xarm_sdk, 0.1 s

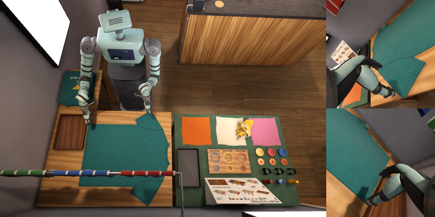R 514 -246 156, -1 0 -100, 100 0 -1, 69, tips 13 -1 105, 18 80 105, 3 82 105. L 422 195 141, 0 1 -100, -96 -30 0, 68, tips 13 0 105, 18 -79 107, 4 -83 105. Base. Camera 949 266 1495, -37 4 -93, 0 100 4
right.set_servo_cartesian([514.4, -245.6, 156.1, -179.5, -0.1, 90.0])
right.set_gripper_position(728)
right.move_thumb(12.7, -0.6, 105.1)
right.move_index(17.8, 80.0, 105.5)
right.move_middle(3.5, 82.1, 105.2)
left.set_servo_cartesian([422.1, 195.4, 140.7, 179.9, 0.3, -72.8])
left.set_gripper_position(718)
left.move_thumb(13.0, 0.0, 104.5)
left.move_index(17.6, -78.7, 107.2)
left.move_middle(3.5, -82.6, 105.1)
base.move(0.0, 0.0, 0.0)

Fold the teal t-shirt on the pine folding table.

right.set_servo_cartesian([527.2, -270.7, 132.5, -179.9, 0.0, 90.0])
right.set_gripper_position(626)
right.move_thumb(12.7, 1.4, 104.1)
right.move_index(17.8, 77.0, 105.5)
right.move_middle(3.4, 77.0, 105.2)
left.set_servo_cartesian([421.7, 195.3, 119.3, 179.9, 0.4, -66.8])
left.set_gripper_position(671)
left.move_thumb(13.0, -4.0, 104.5)
left.move_index(17.6, -79.6, 105.2)
left.move_middle(3.5, -77.6, 105.1)
base.move(-0.1, 0.1, 0.0)
